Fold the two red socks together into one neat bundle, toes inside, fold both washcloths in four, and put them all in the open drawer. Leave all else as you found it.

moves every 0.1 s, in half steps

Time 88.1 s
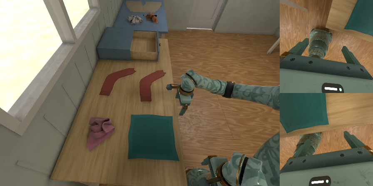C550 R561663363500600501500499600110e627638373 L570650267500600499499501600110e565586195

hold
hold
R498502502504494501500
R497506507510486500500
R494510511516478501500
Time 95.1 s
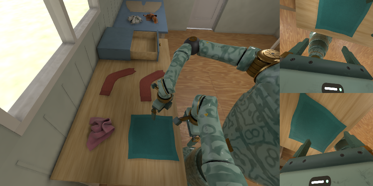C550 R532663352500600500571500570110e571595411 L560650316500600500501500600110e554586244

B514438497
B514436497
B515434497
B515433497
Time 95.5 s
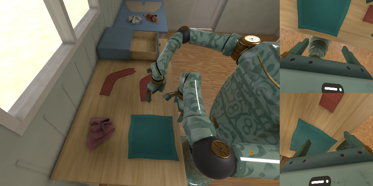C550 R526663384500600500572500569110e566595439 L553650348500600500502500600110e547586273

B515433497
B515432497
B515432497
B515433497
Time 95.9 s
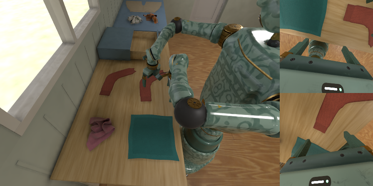C550 R521663415500600500573500569110e561595470 L547650379500600499503501600110e541586303

B515434496
B515435497
B515436497
B514439497
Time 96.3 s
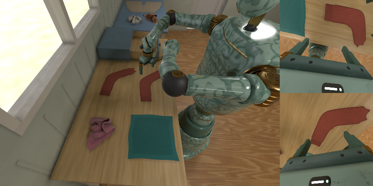C550 R515663445500600500574500568110e557595499 L542650408500600499504501600110e534586333

B513441497
B512444497
B512447497
B511452498
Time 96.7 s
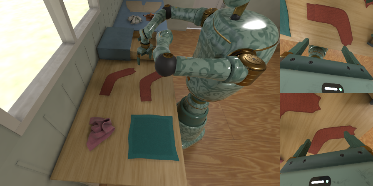C550 R512663470500600500574500567110e553595524 L538650433500600499504501600110e529586358

B510455498
B509459498
B508463498
B507468499
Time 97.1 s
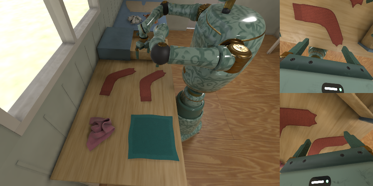C550 R509663488500600500574500567110e551595543 L535650451500600499505501600110e526586377

B507473499
B505478499
B504483499
B503488499
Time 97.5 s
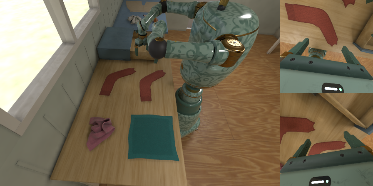C550 R507663497500600500575500567110e549595553 L533650460500600499505501600110e524586387

B502494499
hold
hold
hold
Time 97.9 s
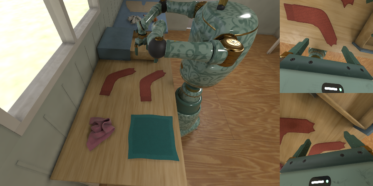C550 R507663498500600500575500566110e549595555 L533650460500600500505500600110e524586389

hold
hold
hold
hold
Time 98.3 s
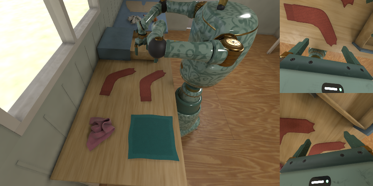C550 R507663498500600500575500566110e549595555 L533650461500600499505501600110e523586389

R500504500 L500504500e501484504
R500518500e496510501 L500516502e500460510
R500532500e492520501 L500530502e501454516
R500536500e491524504 L500536500e503464518
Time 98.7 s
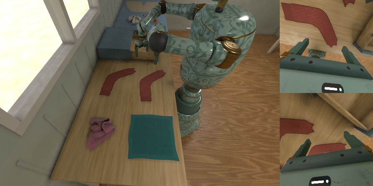C550 R507667498500600500575500566110e548598555 L533654461500600499505501600110e524580391

R500526500e492516503 L500526500e505468517
Re496504503 Le509466515
hold
hold
